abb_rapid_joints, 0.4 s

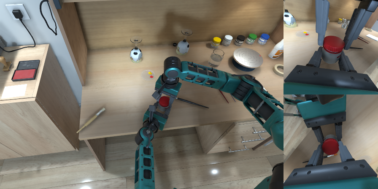R joints 52 50 -45 96 68 -105 113, 471 -308 105, 0 0 -100, 99 17 0, 48. L joints 45 -17 -61 44 -79 28 -76, 471 -306 59, 15 -95 -26, -99 -16 0, 50. Torso joints 142. Camera 294 125 771, 34 -48 -81, -80 -60 2
T_ROB_R: MoveAbsJ [52.3,50.0,-45.3,95.6,67.6,-105.1,113.5], vmax, fine, tool0;
T_ROB_R: g_MoveTo 47.7;
T_ROB_L: MoveAbsJ [44.7,-17.4,-60.7,44.4,-78.7,28.5,-75.8], vmax, fine, tool0;
T_ROB_L: g_MoveTo 49.8;
Set_torso [141.6];

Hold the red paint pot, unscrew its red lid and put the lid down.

T_ROB_R: MoveAbsJ [55.8,51.8,-50.5,95.6,70.7,-102.6,67.4], vmax, fine, tool0;
T_ROB_R: g_MoveTo 37.7;
T_ROB_L: MoveAbsJ [44.8,-17.5,-60.4,44.1,-78.5,28.7,-76.1], vmax, fine, tool0;
T_ROB_L: g_MoveTo 40.1;
